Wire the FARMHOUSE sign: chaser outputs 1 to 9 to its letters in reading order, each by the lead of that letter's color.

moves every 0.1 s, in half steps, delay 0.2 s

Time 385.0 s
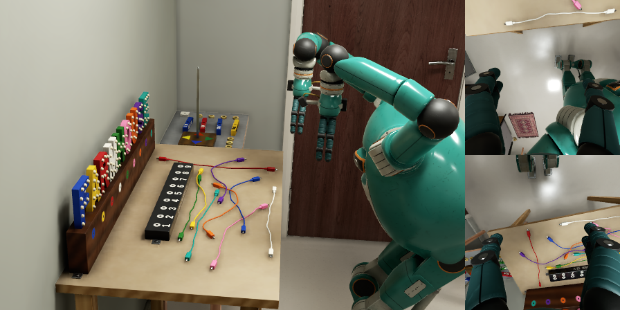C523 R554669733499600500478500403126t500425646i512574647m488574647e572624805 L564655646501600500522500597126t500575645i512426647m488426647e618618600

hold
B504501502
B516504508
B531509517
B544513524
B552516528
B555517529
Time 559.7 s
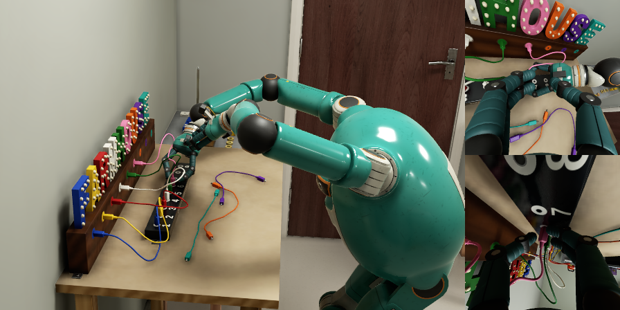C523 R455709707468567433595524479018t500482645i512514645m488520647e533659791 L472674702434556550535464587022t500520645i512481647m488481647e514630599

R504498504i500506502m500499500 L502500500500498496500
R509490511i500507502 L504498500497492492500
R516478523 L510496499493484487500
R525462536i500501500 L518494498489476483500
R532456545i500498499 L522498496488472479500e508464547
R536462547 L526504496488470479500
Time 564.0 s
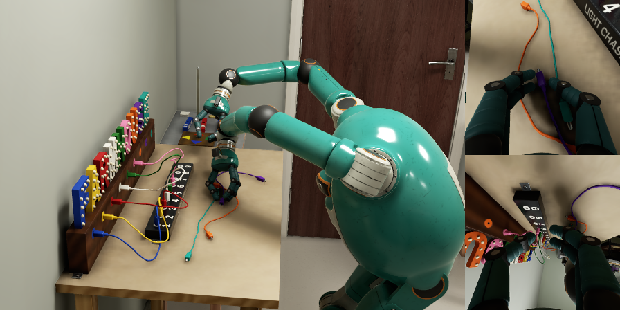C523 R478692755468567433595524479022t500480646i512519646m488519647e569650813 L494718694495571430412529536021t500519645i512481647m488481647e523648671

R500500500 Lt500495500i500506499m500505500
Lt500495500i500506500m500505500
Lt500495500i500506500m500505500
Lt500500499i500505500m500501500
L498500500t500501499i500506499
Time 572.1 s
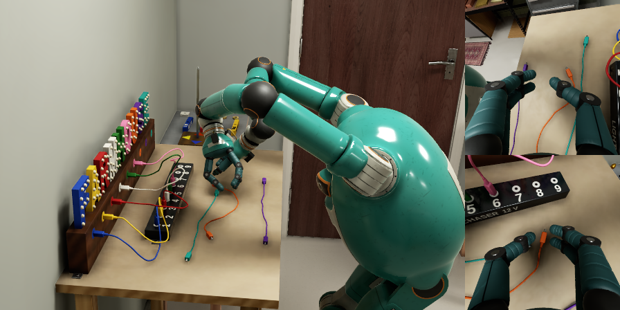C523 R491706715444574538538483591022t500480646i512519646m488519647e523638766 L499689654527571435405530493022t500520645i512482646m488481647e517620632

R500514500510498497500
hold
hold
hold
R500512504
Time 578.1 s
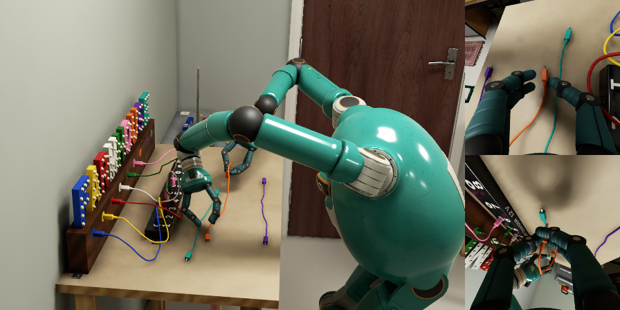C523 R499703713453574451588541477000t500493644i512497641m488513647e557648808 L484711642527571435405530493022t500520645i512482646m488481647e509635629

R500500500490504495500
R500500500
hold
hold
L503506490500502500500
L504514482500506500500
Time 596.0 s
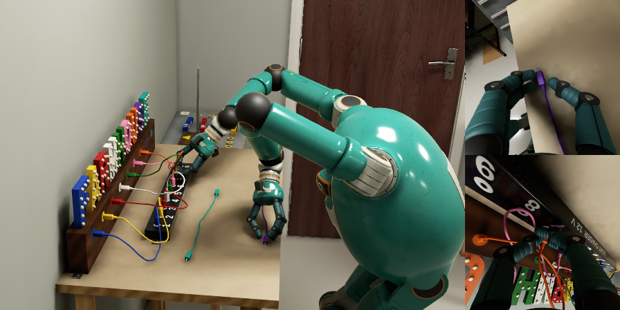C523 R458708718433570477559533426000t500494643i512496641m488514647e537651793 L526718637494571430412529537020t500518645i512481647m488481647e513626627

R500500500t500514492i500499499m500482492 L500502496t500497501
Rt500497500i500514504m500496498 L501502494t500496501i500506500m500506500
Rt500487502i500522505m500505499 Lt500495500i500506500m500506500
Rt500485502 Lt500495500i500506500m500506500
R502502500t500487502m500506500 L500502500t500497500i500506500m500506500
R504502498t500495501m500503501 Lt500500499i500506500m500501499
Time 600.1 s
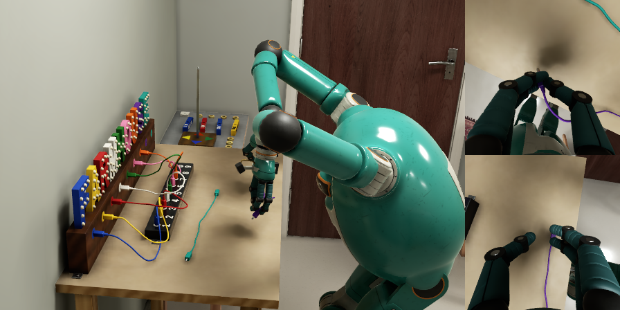C523 R523699726490579560598498519022t500480646i512519647m488519647e528622760 L520703647489599489466506594000t500509645i512501643m488487648e526622583

R504548498514492473500e473538462
R500534500510494479500e482526470
R500518500505496488500e494506481
Re499500490
R500500500
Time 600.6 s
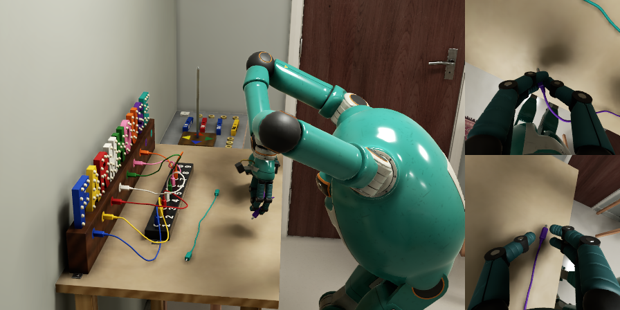C523 R525710726504571571593471524022t500480646i512519647m488519647e522629748 L520703648489599489466506594000t500509645i512501643m488488648e526622583

hold
R500500502
R503508506500502500500
R505520512500504500500
R505526514500506500500
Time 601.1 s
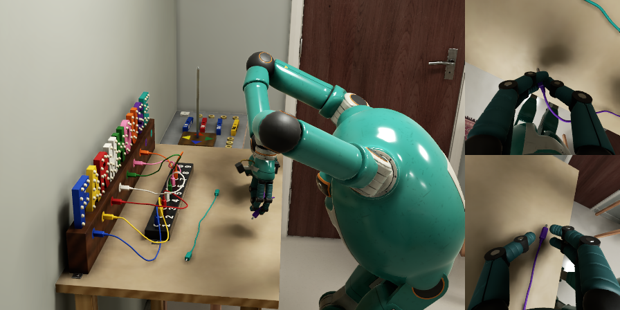C523 R526711726504571571592470524022t500480646i512519647m488519647e522629747 L520703647489599489466506594000t500509645i512501643m488488648e526622583

R505528512
R503524508500502500500
R502518504
R500508500
hold
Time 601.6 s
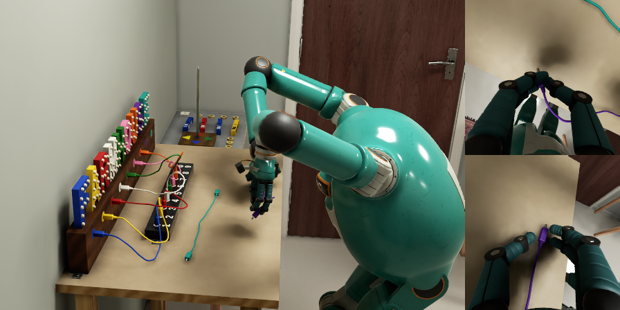C523 R527717729507571571593470521022t500480646i512519647m488519647e520633749 L520703648489599489466506594000t500509645i512501643m488488648e526622583

Rt500499500
hold
R500502500t500502500i500497500m500497500
R500502502t500504500i500494500m500494500
R502500504t500504500
R502500504t500504501i500494500m500494500
Rt500504500i500494499m500494499
Rt500505500i500494500m500494500
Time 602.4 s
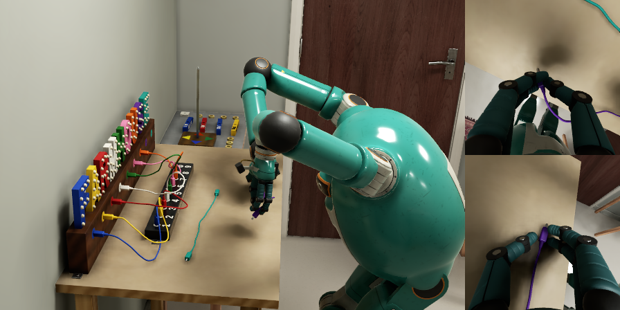C523 R527718729506571571593470521014t500484645i512515647m488515647e520634749 L520703647489599489466506594000t500509645i512501643m488488648e526623583

Rt500503500i500494500m500497500
Rt500500499i500495500m500500499
Rt500505498i500497499m500495498
Rt500517492i500490494m500486494 Lt500490496i500501499m500520491
Rt500527485i500482489m500477489
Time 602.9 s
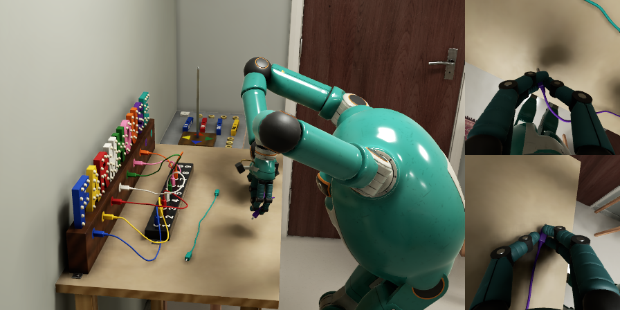C523 R527718729507571571593470521006t500487646i512507647m488511647e520634749 L520703647489599489466506594000t500509645i512501643m488488648e526622583

Rt500529482i500481488m500473486
Rt500526484i500486492m500471484
Rm500470484
hold
R500494500t500524485 L500498500
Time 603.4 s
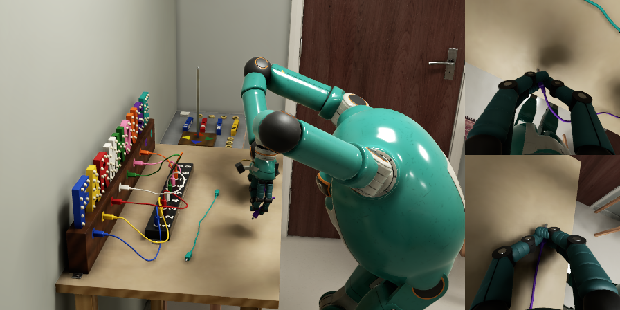C523 R527718729506571571593470521000t500493643i512497641m488512647e520634749 L520703647489599489466506594000t500509645i512501643m488488648e526622583

R500484500 L500496500
R500464500e513468509 L498492502
R498440500498502504500 L495486506502502502500
R496428502493502507500 L491478515506504505500
R492432505487504513500t500524486m500469483 L484472527509506507500
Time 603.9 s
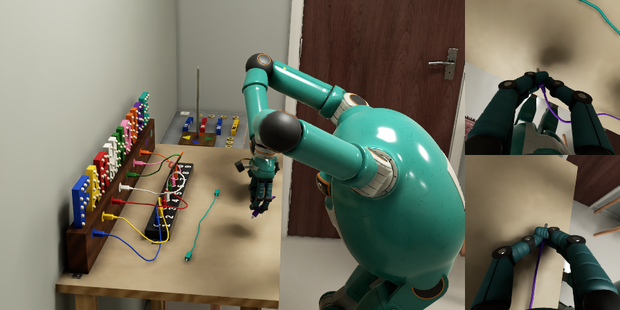C523 R527712729506571570593471521000t500492643i512497641m488512647e521631750 L519702648489599489466506594000t500509645i512501643m488488648e527622583

R487446507485504517500 L475468538511506511500
R483464507484504519500 L466464549511506511500
R481478506484504519500 L461462555513506511500
R481484506483506517500e527484538 L459464557513506511500e494486528
R479486506483506517500 L459466557511506513500e493486530
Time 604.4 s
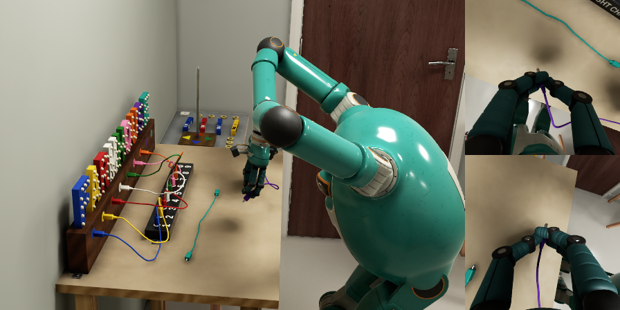C523 R524698730498580561597487521000t500492643i512496641m488512647e530620761 L513694658481598499471495596000t500509645i512501643m488488648e527620585

R481488508483506517500 L459466559511506513500e491488531
R481490508483506517500 L459468559513506511500e489494529
R479486508481506516500 L459468559513506511500
R479490508481506514500 L459472557511506511500
R481490508481506514500 L459472559511506513500
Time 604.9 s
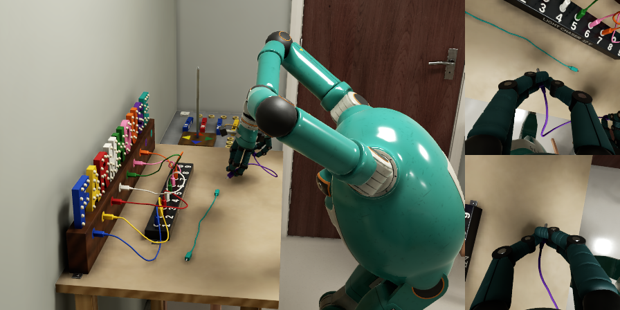C523 R518695732488587547599505516000t500492643i512496641m488512647e537617772 L501684674471595511478482596000t500509645i512501643m488488648e525617592

R481490508481506514500t500523487m500468482 L457474560513506513500
R479490506481506514500 L459476559513506513500
R479492508481506514500 L459476559511506513500
R479492508481506514500 L457478558511506513500e491500537
R479494508479506512500 L457480560511508513500e491502537
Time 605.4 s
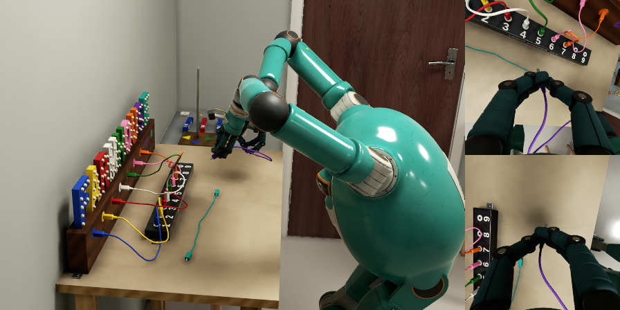C523 R512692734478592531598520508000t500492644i512496641m488512647e545619784 L490677690461589523485469594000t500509645i512501643m488488648e521617601

R479494508479508512500 L457482560511506513500e491502537
R479494508479508512500 L457484560513506513500
R479494508479506512500 L457486560513506513500
R479496508479506510500 L457488560511506513500
R477496508477506510500 L456488562511506513500
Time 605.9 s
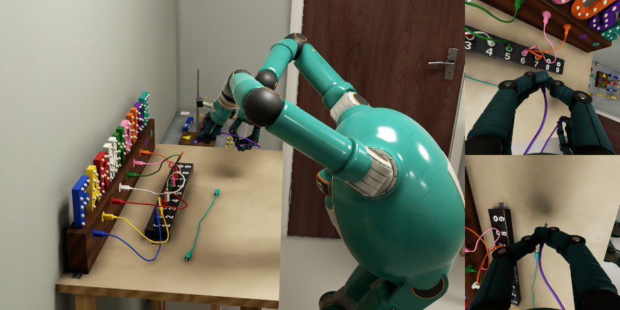C523 R506690736469594515595532497000t500492644i512496641m488512647e553623794 L478672706453582534495459591000t500509645i512501643m488488648e518618612

R477498508477508510500 L456490562511506513500t500488494i500502498m500521489
R479498508477508510500 L456492562511506513500t500489495i500501499m500519490
R479498508477506510500m500468481 L457494560511504515500t500486493i500503498m500522489
R479500510477506508500 L457496560513504515500t500487494m500521490
R477502510477506508500 L456500562513506513500
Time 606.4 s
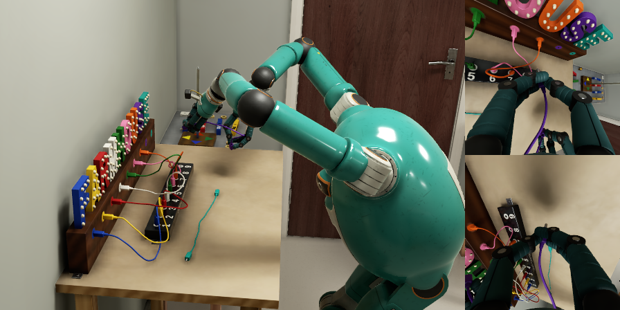C523 R500689737461592498591539484000t500492644i512496641m488512647e560628802 L466669723447572544505450587000t500509645i512501642m488488647e514623623

R477502508477506508500 L456502562511506513500t500483492i500505498m500524488e496524550
R479502508477506506500 L456512562511504515500t500480490i500507496m500526486
R479502508475506506500 L454528562511504515500t500478488i500509495m500528485
R477504508475506506500 L451550560511506513500t500475485i500511493m500531482
R477506508475506506500 L451566560511506515500t500474484i500511493
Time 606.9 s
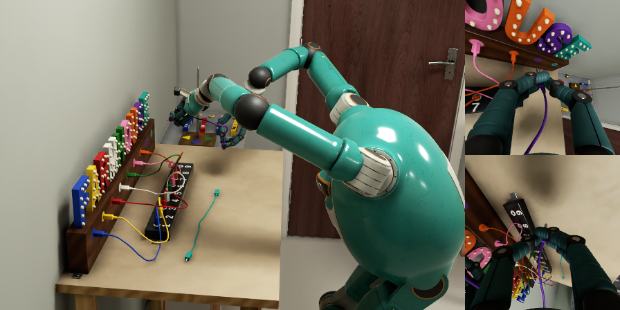C523 R495690739454587481587539470000t500492644i512496641m488512647e568634808 L454671740440560554515443581000t500509645i512503642m488488647e513630637

R481506508476506504500 L453576558511504515500i500511493m500532481
R483506509476506504500t500523487m500467480 L459578551511504515500
R487510507476504504500 L469576535511504513500
R494514503476504504500 L478572520511504513500
R498512502480504504500 L487560509509504513500t500477487i500509495m500531483
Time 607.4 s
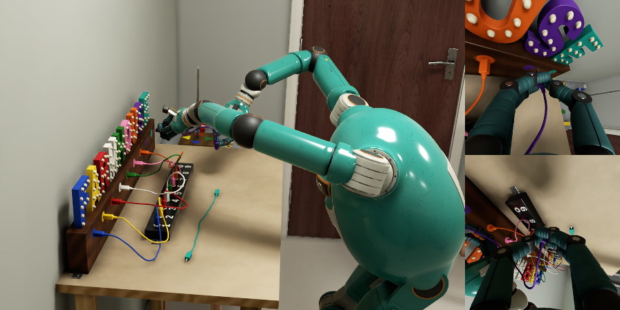C523 R489691741449579465583535457000t500492644i512496641m488512647e574638812 L442688756436546562526438574000t500508645i512504641m488488647e511648652

R500508500484502503500 L494542503507504511500t500482491i500505497m500527486
R500504500488502501500 L496522500505502506500t500488495i500501500m500523489
R500504500 Lt500491496i500499500m500521490
Lt500490496
Rt500522488
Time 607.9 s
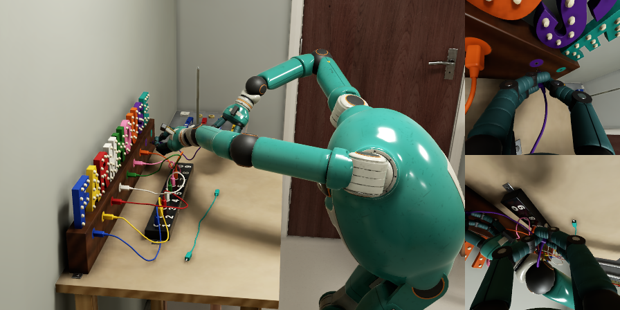C523 R488693741447571454582529450000t500492644i512496641m488512647e578641814 L439700758435537566534436569000t500509645i512503642m488488647e511663654

hold
L496498498500500502500
L490496497501502508500
L488498497501502508500
L490502501
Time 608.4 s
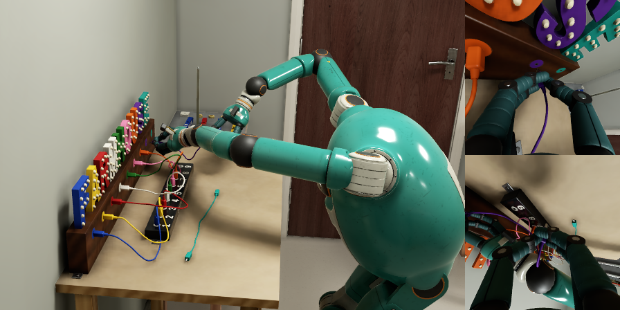C523 R488694741447571454582529450000t500492644i512496641m488512647e578641814 L438699757434536566535436569000t500510646i512502642m488488647e510663654

L493502507
L495504508
L495502506
L492500501
L488500499
